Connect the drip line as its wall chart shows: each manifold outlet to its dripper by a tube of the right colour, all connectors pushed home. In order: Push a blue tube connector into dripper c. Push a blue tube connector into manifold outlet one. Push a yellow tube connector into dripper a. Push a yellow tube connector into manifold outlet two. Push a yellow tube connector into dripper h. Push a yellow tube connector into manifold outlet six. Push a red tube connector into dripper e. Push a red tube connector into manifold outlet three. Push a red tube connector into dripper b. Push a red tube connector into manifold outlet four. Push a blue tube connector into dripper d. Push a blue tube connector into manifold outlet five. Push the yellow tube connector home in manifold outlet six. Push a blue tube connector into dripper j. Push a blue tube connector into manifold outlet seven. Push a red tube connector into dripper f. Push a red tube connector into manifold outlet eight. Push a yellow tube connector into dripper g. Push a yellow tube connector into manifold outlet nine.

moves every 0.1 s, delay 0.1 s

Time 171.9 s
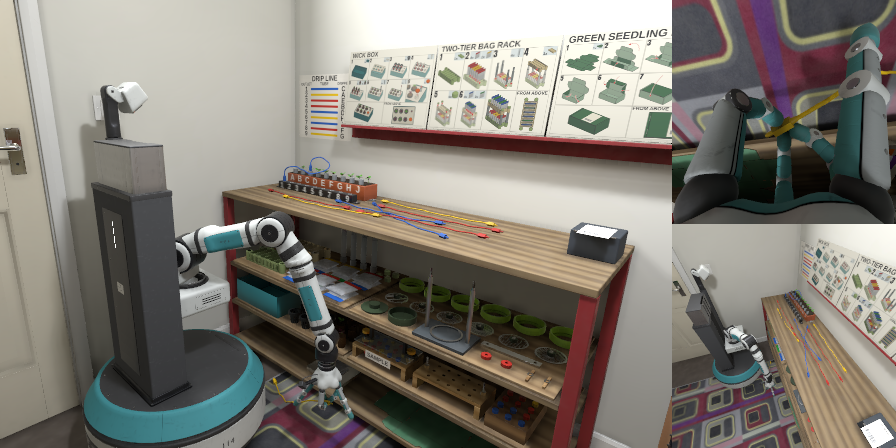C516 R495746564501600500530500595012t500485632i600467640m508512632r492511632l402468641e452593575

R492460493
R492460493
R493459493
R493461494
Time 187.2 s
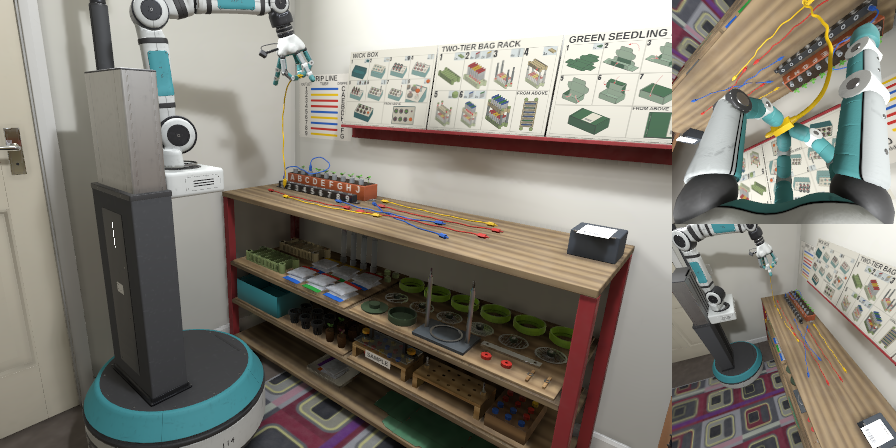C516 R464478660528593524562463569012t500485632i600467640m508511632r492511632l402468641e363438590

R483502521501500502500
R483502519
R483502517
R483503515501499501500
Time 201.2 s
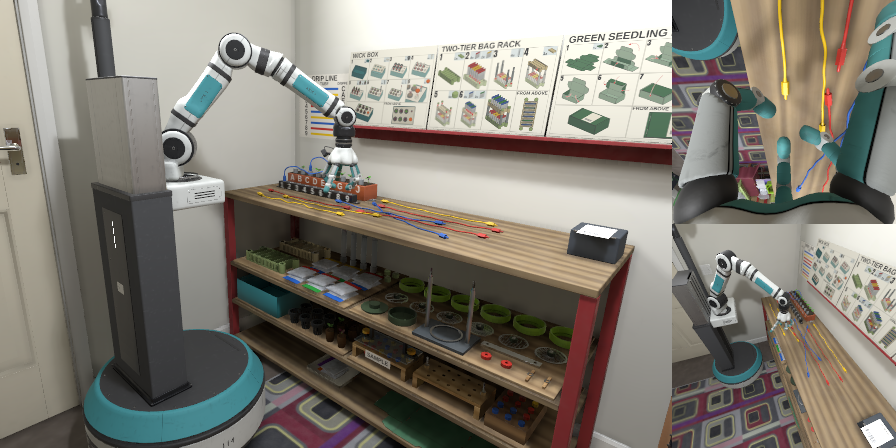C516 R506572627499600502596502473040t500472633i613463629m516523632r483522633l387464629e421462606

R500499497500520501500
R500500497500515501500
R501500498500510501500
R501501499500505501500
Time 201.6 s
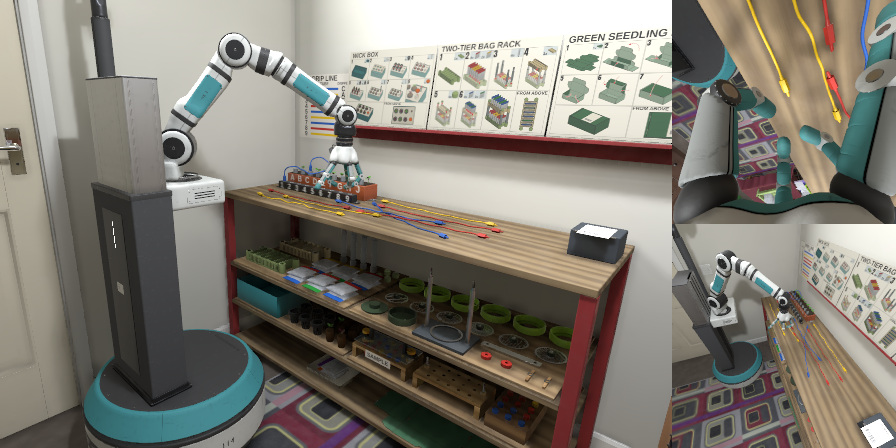C516 R506571627497600502585503448040t500472633i613463629m516523632r483522633l387464629e421462606

R500501499
hold
hold
R498507501501499500500
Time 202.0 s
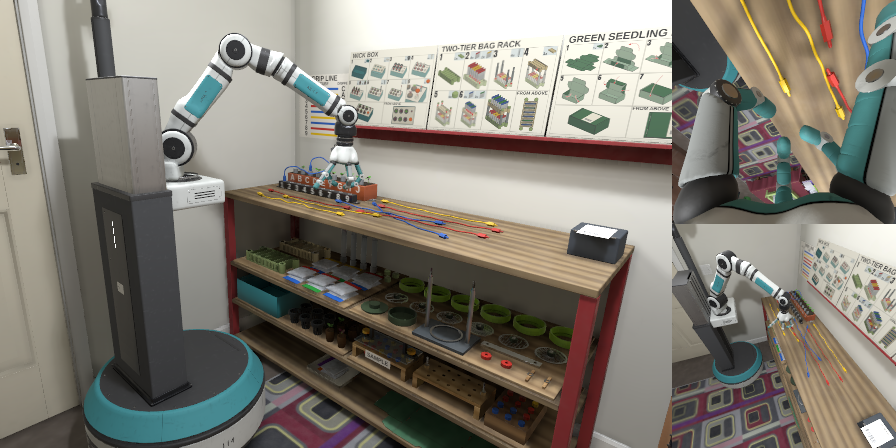C516 R506571627497600502584504446040t500472633i613463629m516523632r483522633l387464629e421462606

R495515503501497500500
R491525507500495499500
R488533510500494499500
R487537510501494500500
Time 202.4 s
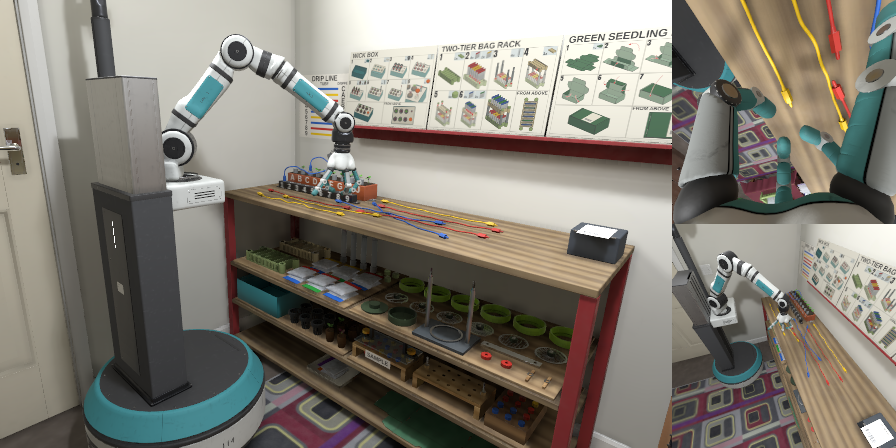C516 R503581630498600502587503451040t500472633i613463629m516523632r483522633l387464629e423463608

R488536508501494500500
R492532506
R496526503500498499500
R499519500
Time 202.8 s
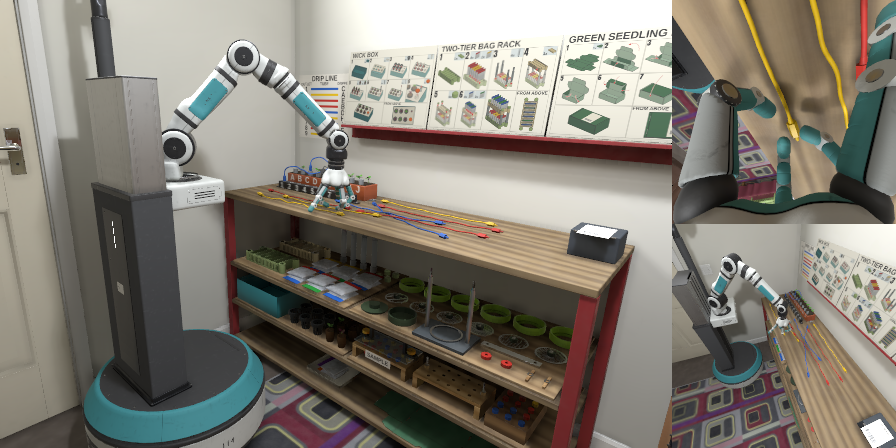C516 R499594634498600502590503457040t500472633i613463629m516523632r483522633l387464629e427467610

R499514499501499500500
R500509499
hold
R500502499
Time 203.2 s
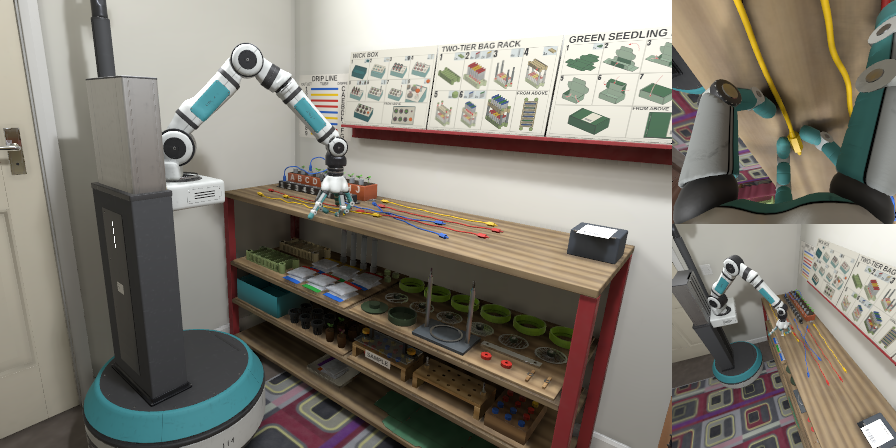C516 R499598634498600503590503458039t500472633i613463629m516523632r483522632l387464629e428468611

R500502499t500502500m500499501r501500501
Rt500505500m498496501r503497501
Rt500505500
Rt500505500m497496500r503497500
Rt500504500m500501500r503497500
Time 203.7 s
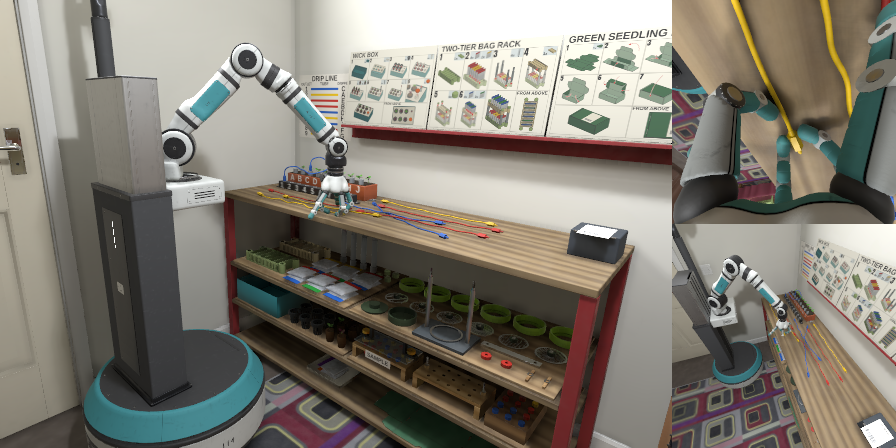C516 R499598634498600503590503458032t500477633i613463629m515520633r485519632l387464629e428468611

Rt500504500m500501500r503497500
Rr503497500
Rt500501499i499500501m498498499r501499499l501500500
Rt500504496i495501504m495495497r503497497l503500502
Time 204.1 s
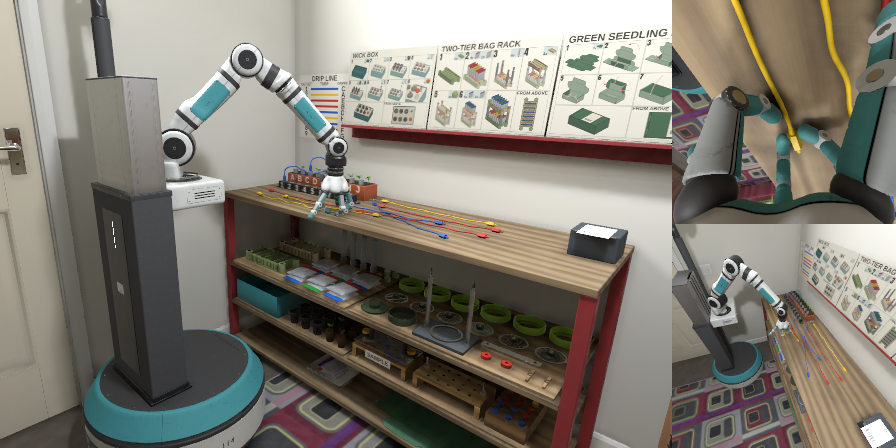C516 R499598634498600503590503458027t500481632i613463629m515519632r487517632l388464630e428468611

Rt500507494i494502505m493492495r505494495l506501505
Rt500507495i494502505m493492495r506494495l506502505
Rt500505498i494502505l506502505
Rt500502500m494496497r506498498l506502505
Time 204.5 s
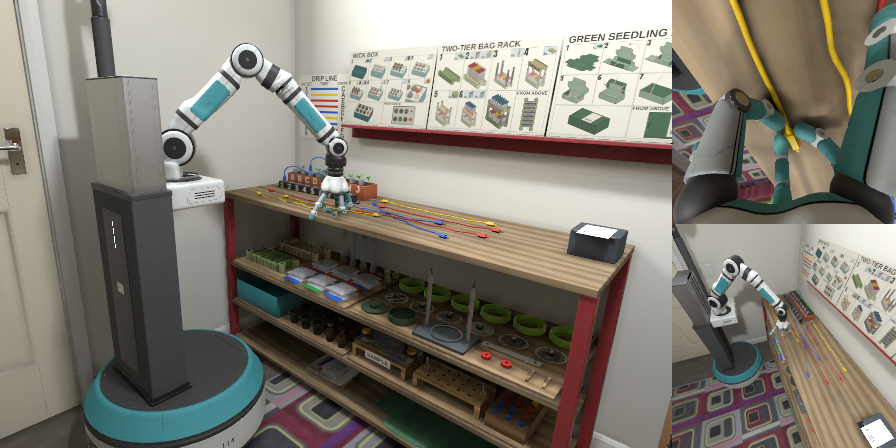C516 R499598634498600503590503457016t500488627i610464632m514513630r487512629l394465635e428468610

Rt500501501i494502505m494498498r505499499l506502504
Rt500492506i504499496m497502503r502503504l492497493
Rt500490506i505498495r502504504
R501501498t500490505i505498495m496502501
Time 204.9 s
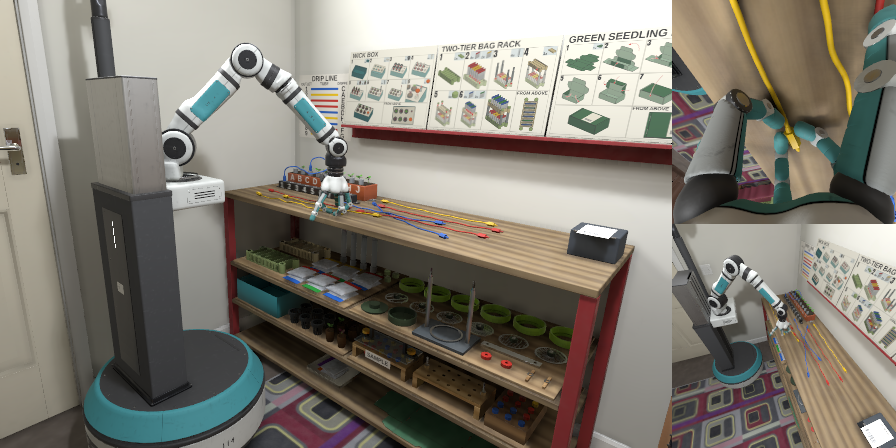C516 R499598634498600504590504457019t500485631i610464631m514513632r487513632l394465634e428468610

R501499498t500494503i502499498r503504502l496499497
R501495498t500497502i500500501m495502500r504504501
R500487499t500499501m494502500r505504501
R500479499t500501500m494501499r505502499
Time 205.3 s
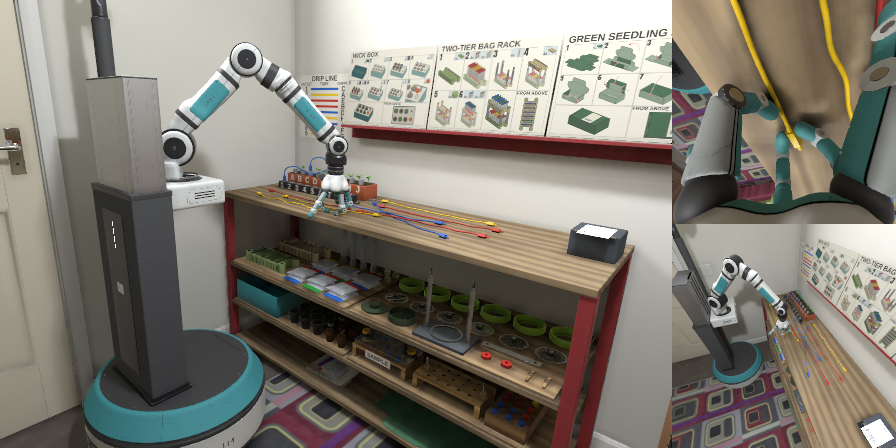C516 R499595633498600503590503457028t500477635i613463628m513516635r487516635l387463629e427467610

R500476499t500502499m493500498
R501476499t500504498m493500497r506500497
R500482499r507499497
R500488499t500503498m493499496r507498496
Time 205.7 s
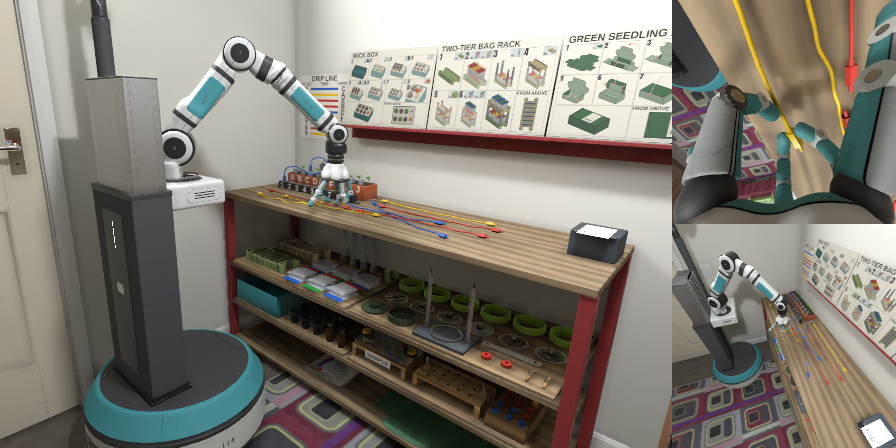C516 R499585633498600503590503457027t500480634i613463629m513517635r486518635l387463629e423464609

R501495499m493499496r508498496
Rm493498496r507498495
Rr508497495
hold
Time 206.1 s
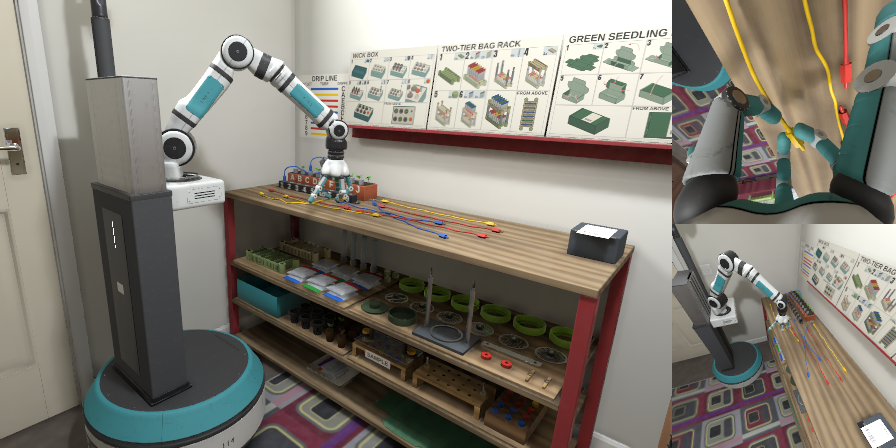C516 R499583633498600503590503457024t500482632i613463629m512516633r487517634l387463629e422463609

R500500499m493498496r508497495
R500498501502502499500r509496495
R499495505505505499500m492498496
R497489511511509498500
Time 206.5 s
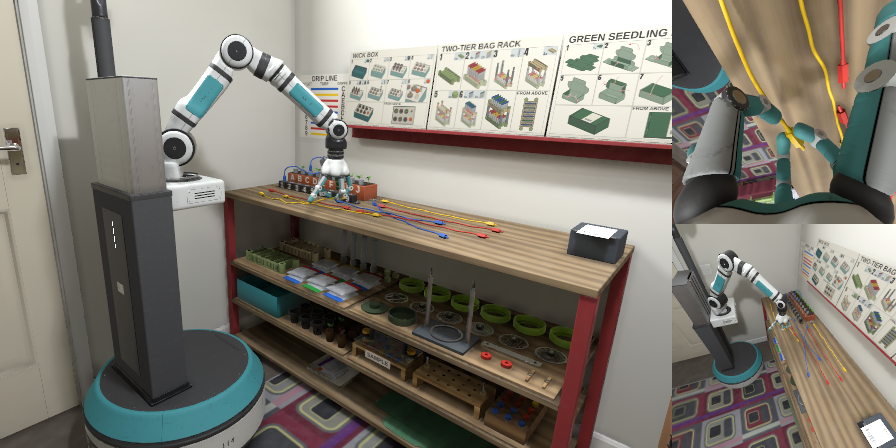C516 R499582635499600506589504454023t500482632i613463629m512515632r487516633l387463629e420462608

R496484517516513496500r509497495
R495480523519515495500m491499497r510496495
R493480528520517496500
R491481531521518497500r510496494
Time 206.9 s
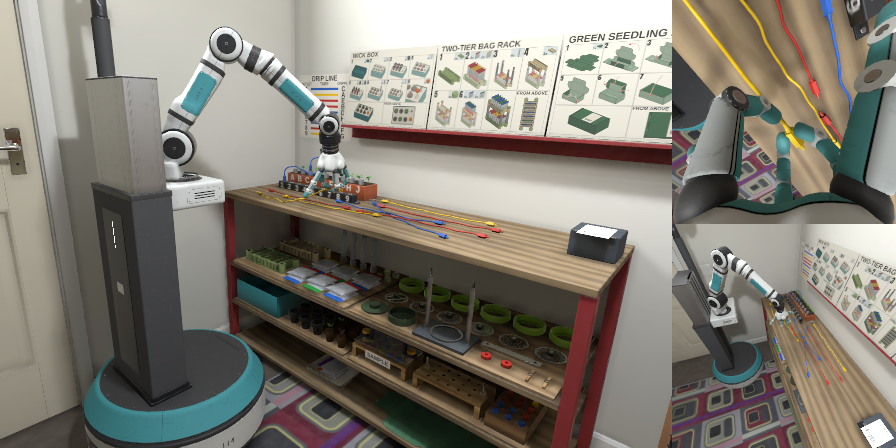C516 R497574646510595531577512438022t500482632i613463629m512515633r487516634l387463629e412456605

R490482534521518498500m490500497r511496494
R490484537521519499500
R489485540521519501500r511496493
R488487542521518503500
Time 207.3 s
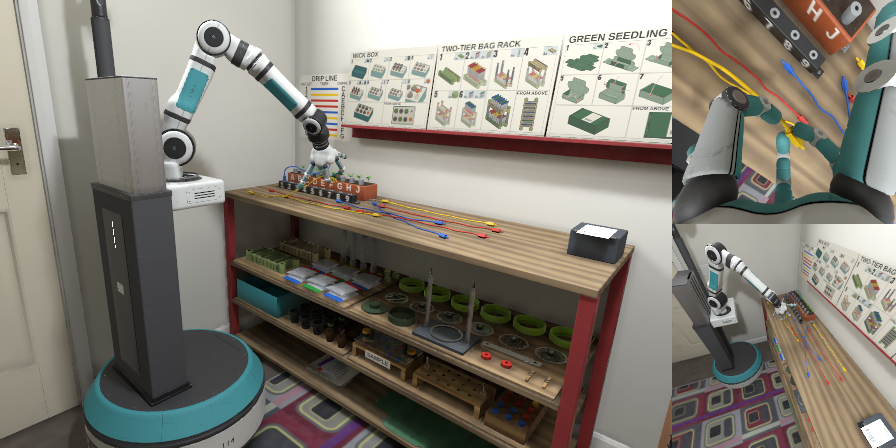C516 R493566663524581553558532425022t500482632i613463629m512515633r487516634l387463629e403453605

R488490544520518505500m489500496r512496493
R488493547520518508500
R488496548520517509500r512496492
R490500548520516511500
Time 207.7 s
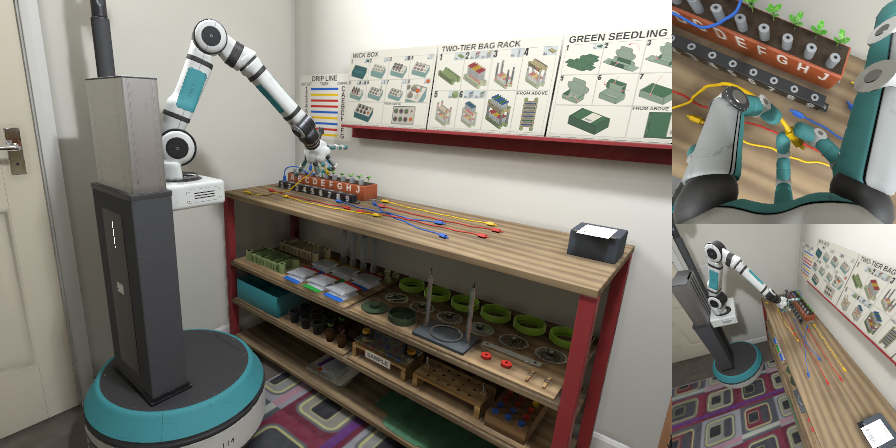C516 R489562684534566567532559426022t500482632i613463629m512515633r488516634l387463629e401452609

R491503547520516512500m488500496
R494506546519516513500m488501496r513496492
R497510545519516513500
R501514542518516513500m488501495
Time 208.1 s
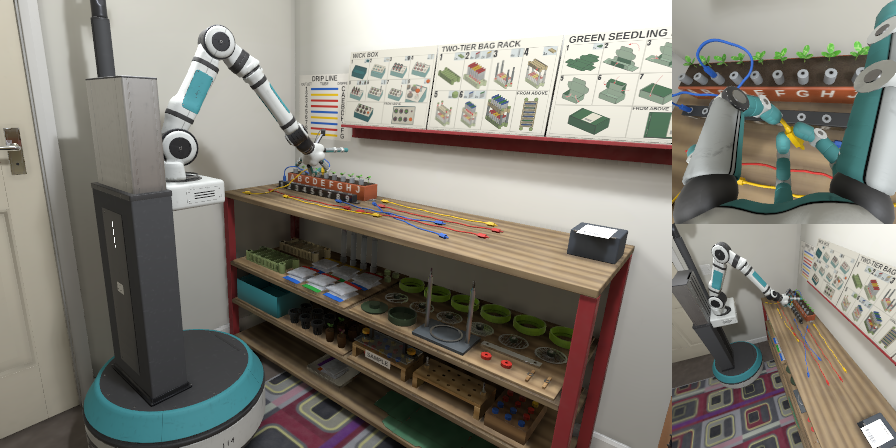C516 R487563705540553575502581442022t500482632i613463629m512515633r488515633l387463629e406456618

R505518538517516512500m487501495r514496491
R507519531514514509500
R508520523510511506500
R507516515506506503500
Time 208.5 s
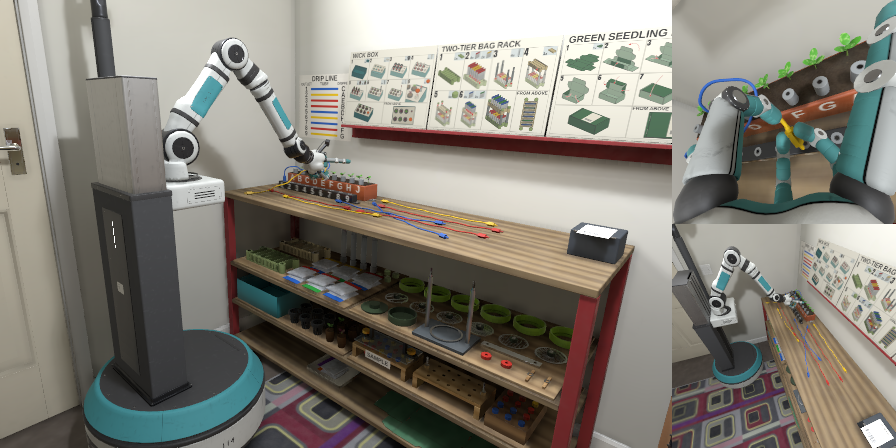C516 R490571719549544575480590461022t500482632i613463629m512515633r488515633l387463629e413464630

R505511508m486501495
R502505502r515495490
R501501500500500500500
Rm485501495
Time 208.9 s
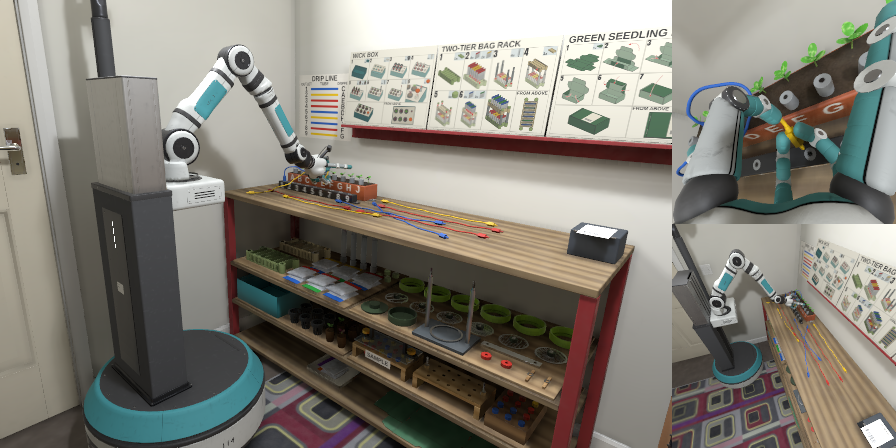C516 R492574721550543575478590463022t500482632i613463629m512515633r488515633l387463629e415466632

hold
hold
R500504498m485501494r516495489
R499509497
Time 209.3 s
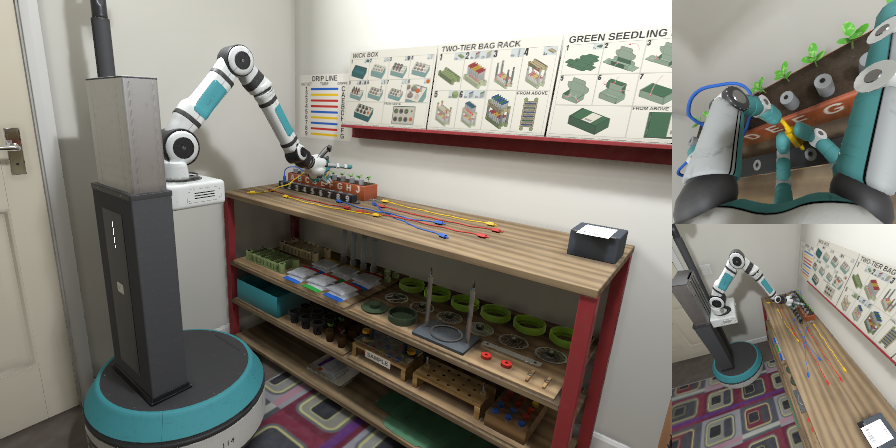C516 R492574721550543575478590463022t500482632i613463629m512515633r488515633l387463629e415467632

R498512496m484502494
R498512496
R500510497t500499501r517495489
R501507498
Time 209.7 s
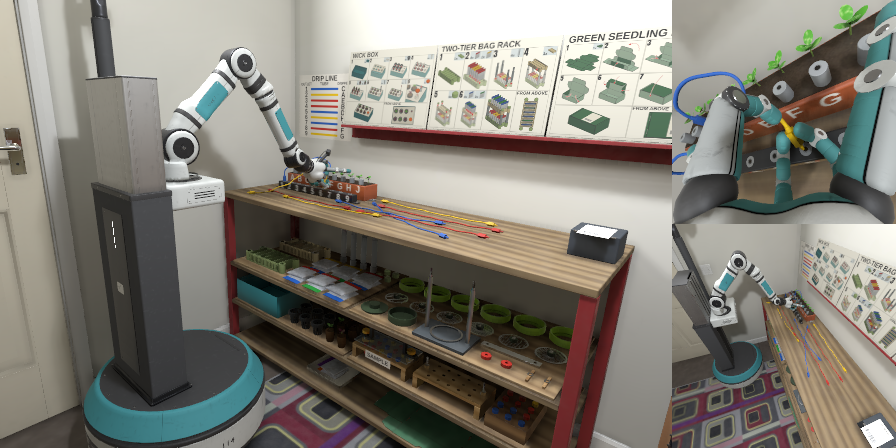C516 R491579721550543575478590463022t500482632i613463629m512515633r488515633l387463629e417469634

R500505499m483502494r517495488
R500505499
hold
Rm482502494
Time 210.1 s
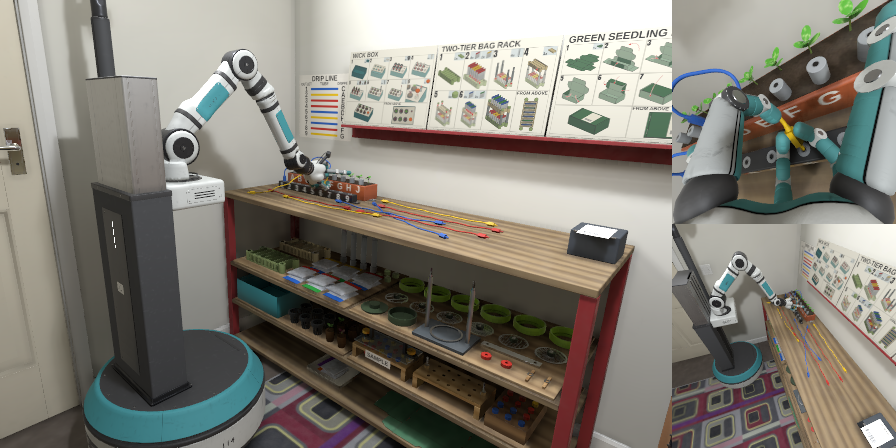C516 R491580721550543575479590463022t500481633i613463629m512515633r487514632l387463629e418470635

Rr518496489
Rm482502493
Rr518498490
R499502498m481500491r517500491
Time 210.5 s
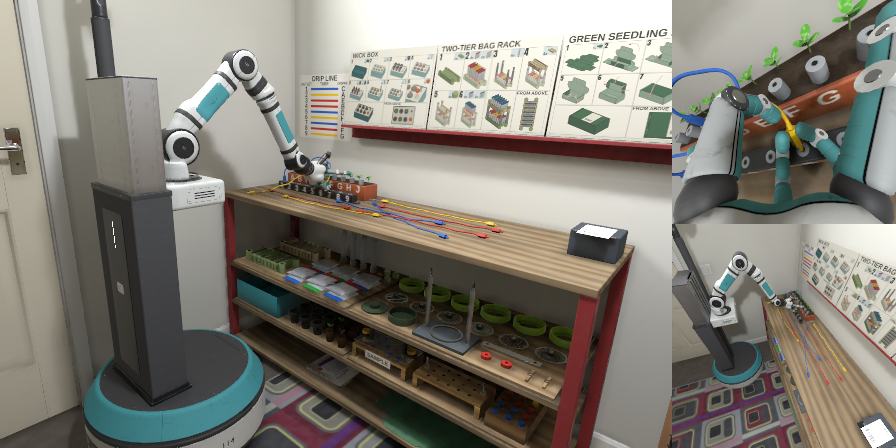C516 R491581721550543575479590463022t500481633i613463629m513517634r489512630l387463629e418470635

Rr517500492
Rm480500490r517501492
Rm480499490r517502493
hold
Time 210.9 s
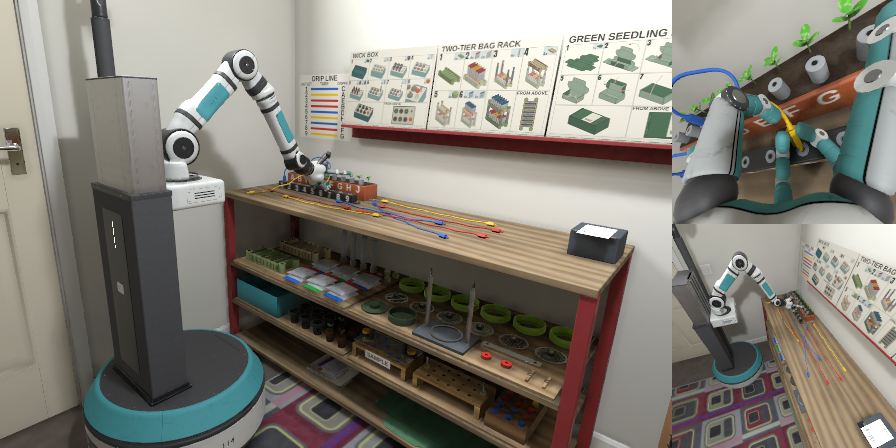C516 R491581721550543575479590463022t500481633i613463629m513517634r489512630l387463629e418470635

Rm479499490r517503494
R499502497m479498489
R498502496499500501500r517504495
R497502494498500501500m478498488r517505495
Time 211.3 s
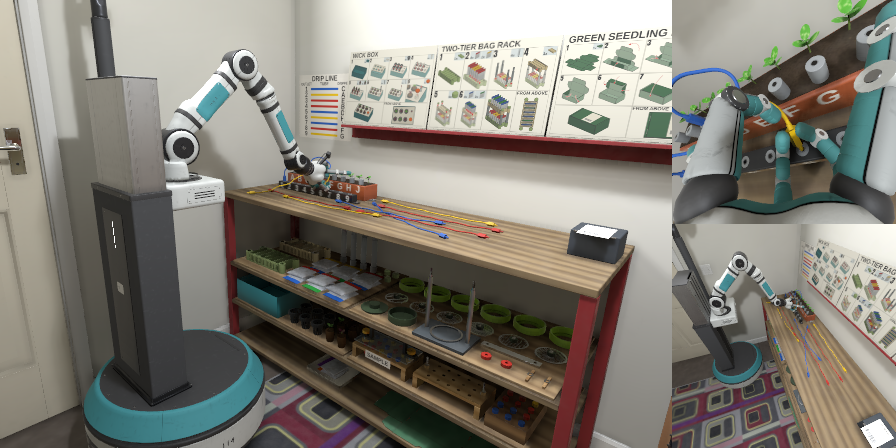C516 R491581720550544575478590462022t500481633i613463629m513517634r489512631l387463629e418469634

R496501494498500501500
R496501494497500501500t500501499m478497487r518506495
R496502494497499501500
R496502494497499501500m477496486r518506495
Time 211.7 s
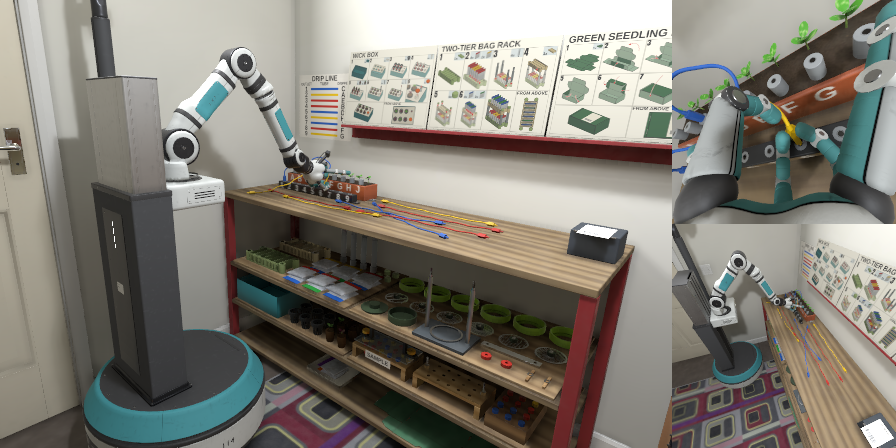C516 R490580719549546574478589459022t500482632i613463629m513517634r489513631l387463629e416468633

R496504493497500502500r518507495
R495505493497500502500t500500501m477496485
R495506493496500502500m477496484r518508495
R496506494m476496484r518508496
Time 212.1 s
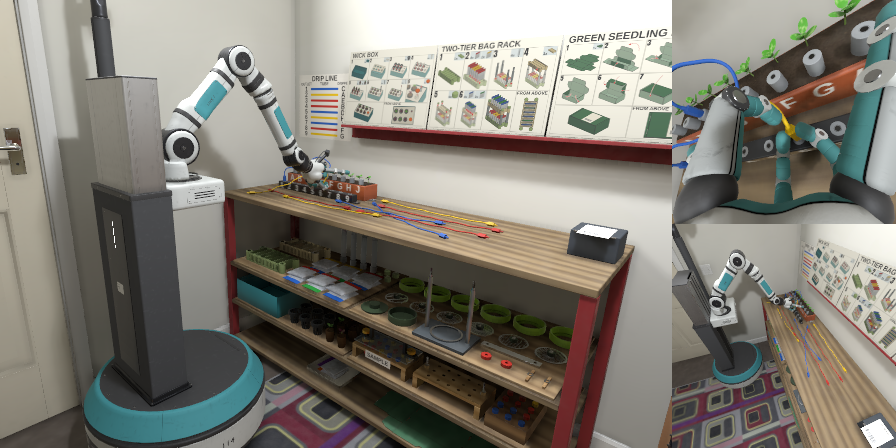C516 R489580718549549572478587456021t500483631i613463629m513516634r489513632l387463629e415466632

R496508496m476496484
R497509498t500498502m476495483r518508495
R499509499t500498503
R500509499t500498503m476496483r519508495
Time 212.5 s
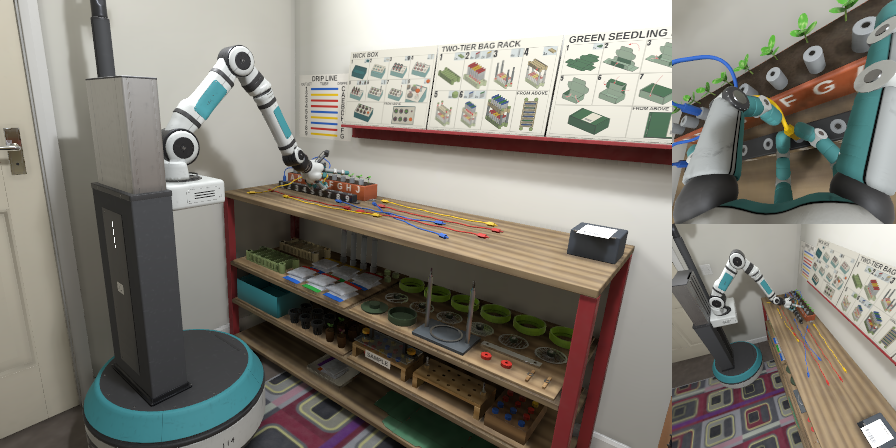C516 R489581718549550572478587455021t500482632i613463629m513515633r488514632l387463629e415467633

R501509497r519509496
R501509496
Rm475497483r519510496
R498508497
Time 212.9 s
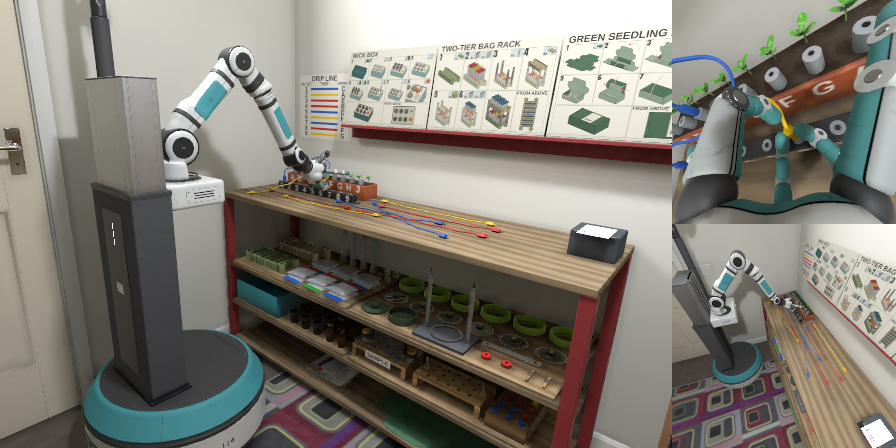C516 R489581718549550572477586455021t500482632i613463629m512515633r488513631l387463629e416467633

Rt500498503r520511497
Rm475497483r520512497
Rt500497503m474497483
hold
Rt500494502m475499483r519515497
R499506497t500490502m477503484r517519498
R499504497t500485503m480507485r514523498
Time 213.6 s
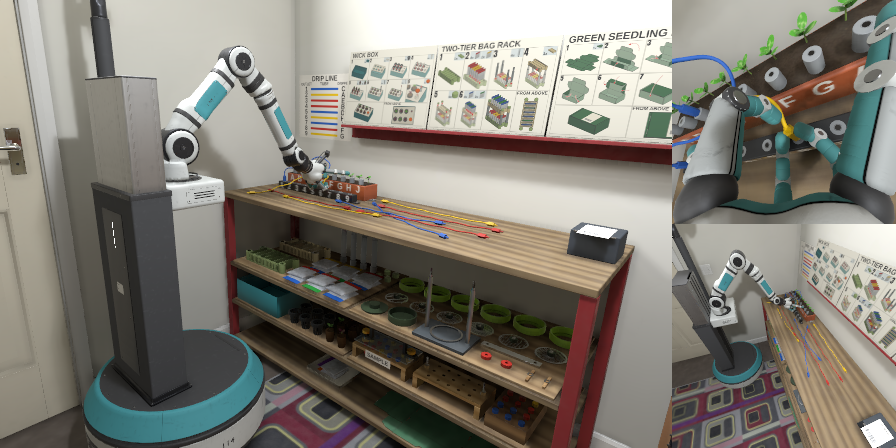C516 R489581718549550572477586455022t500481632i613463629m512514632r488515632l387463629e416467633

R498501496t500481503m483511486r512525497
R498501496499500501500t500484502m484511488r511523497
R499501496t500491500m486510491r512518496
R498502495t500503499m489508494r512512496
